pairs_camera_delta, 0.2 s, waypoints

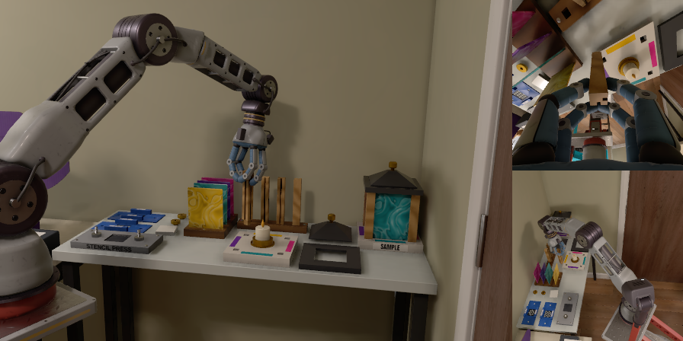R -33 24 1311, -17 99 2, 76 14 -63, 15, tips 18 -15 145, 18 16 146, -18 5 142, -18 -5 142. Base. Camera 470, 1 -98 -20

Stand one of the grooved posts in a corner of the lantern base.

position x=+4 y=+6 z=-24 rotation rx=-0.2 ry=-17.0 rz=-4.0 grip=-14 thumb thumb_x=+0 thumb_y=+25 thumb_z=-14 index index_x=+0 index_y=-38 index_z=-22 middle middle_x=+0 middle_y=-26 middle_z=-17 ring ring_x=+0 ring_y=+26 ring_z=-17 | base forward=+0 left=+0 turn_left=+0.0
